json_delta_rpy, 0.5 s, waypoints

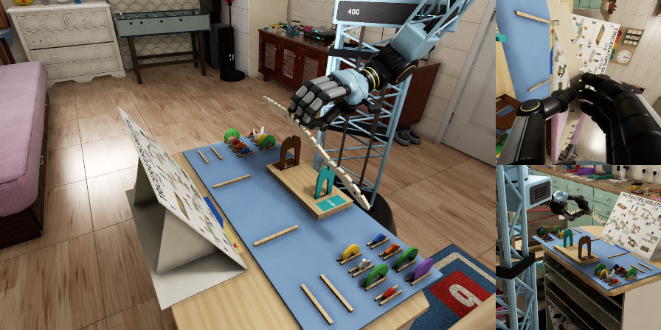R 595 -61 1031, 71 -60 -37, 37 -13 92, 7, tips 0 -15 173, 30 14 176, 0 15 176, -30 16 176. Base. Camera 1263 129 1348, -74 -38 -56, -46 89 -1

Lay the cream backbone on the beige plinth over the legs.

{"arm": {"position": {"x": -62.6, "y": -0.7, "z": -54.0}, "rotation": {"roll": -1.3, "pitch": -15.6, "yaw": 2.8}, "grip": 0.00, "thumb": {"thumb_x": 0.0, "thumb_y": 14.2, "thumb_z": -7.6}, "index": {"index_x": 0.0, "index_y": -6.9, "index_z": -3.2}, "middle": {"middle_x": 0.0, "middle_y": -6.7, "middle_z": -2.7}, "ring": {"ring_x": 0.0, "ring_y": -8.5, "ring_z": -3.2}}, "base": {"forward": 0.3, "left": 0.0, "turn_left": 0.0}}
